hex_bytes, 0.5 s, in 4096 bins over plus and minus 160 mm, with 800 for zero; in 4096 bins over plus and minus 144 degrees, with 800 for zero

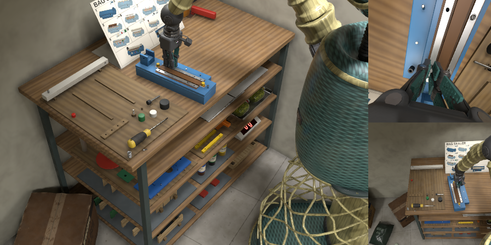R -50 1196 1566, -4 100 3, -58 0 -81, 7. Base. Camera 1276, 0 70 71, 100 0 0

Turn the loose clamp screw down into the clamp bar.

8357A1801829800B76FFF800800800
